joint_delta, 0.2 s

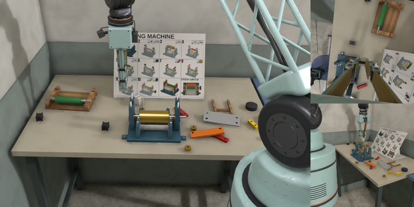R joints 55 41 107 0 30 -56, 464 -613 998, 1 -1 -100, 3 -100 1, 24. Torso joints 227. Base. Camera 319 509 1627, 1 -84 -55, -100 -2 1

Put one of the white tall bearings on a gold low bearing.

R499476512502518682491 B500500500
